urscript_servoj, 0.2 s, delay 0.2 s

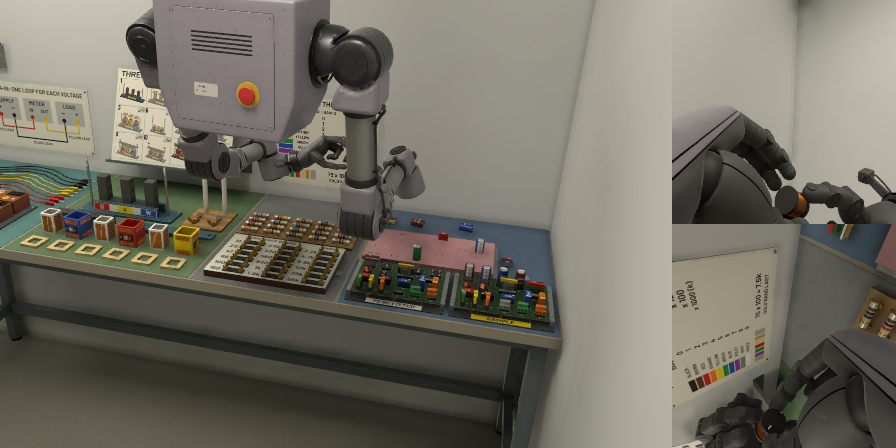R joints 3 1 98 71 -64 80, 514 -54 227, 19 92 34, 55 19 -82, 7, tips 14 30 124, 22 61 125, 5 44 63, -12 43 56, -28 40 51. L joints 20 -2 66 109 -74 -67, 518 -34 238, -5 -97 -22, -53 21 -82, 33, tips 15 -23 124, 23 -71 125, 5 -71 125, -11 -40 66, -27 -37 59. Torso joints 608. Base. Camera -1128 -604 844, 85 31 -42, 35 -94 3
servoj([0.0498, 0.0096, 1.7036, 1.2353, -1.1221, 1.3904]) # right
rq_move(235) # right
set_thumb([0.014, 0.030, 0.124]) # right
set_index([0.022, 0.061, 0.125]) # right
set_middle([0.005, 0.044, 0.063]) # right
set_ring([-0.012, 0.043, 0.056]) # right
set_little([-0.028, 0.040, 0.051]) # right
servoj([0.3447, -0.0436, 1.1435, 1.8951, -1.2959, -1.1694]) # left
rq_move(168) # left
set_thumb([0.015, -0.023, 0.124]) # left
set_index([0.023, -0.071, 0.125]) # left
set_middle([0.005, -0.071, 0.125]) # left
set_ring([-0.011, -0.040, 0.066]) # left
set_little([-0.027, -0.037, 0.059]) # left
set_torso([0.608])
set_base([0.000, 0.000, 0.0000])

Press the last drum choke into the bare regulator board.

rq_move(255) # right
set_thumb([0.016, 0.042, 0.121]) # right
set_index([0.021, 0.049, 0.121]) # right
set_middle([0.005, 0.045, 0.063]) # right
set_little([-0.027, 0.040, 0.051]) # right
servoj([0.3456, -0.0429, 1.1424, 1.8962, -1.2963, -1.1701]) # left
rq_move(202) # left
set_thumb([0.015, -0.030, 0.124]) # left
set_index([0.023, -0.066, 0.125]) # left
set_middle([0.005, -0.063, 0.125]) # left
set_little([-0.027, -0.037, 0.058]) # left
set_base([0.000, 0.000, -0.0001])
